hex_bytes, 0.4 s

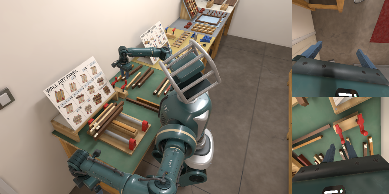R -152 880 1175, -1 100 0, -79 0 61, 35. L -227 830 343, 0 100 1, 78 0 -63, 110. Base. Camera 1059, 0 68 73, 100 -1 0

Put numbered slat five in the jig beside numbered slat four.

333A429267FD806888AE0800800800800800800000800800800
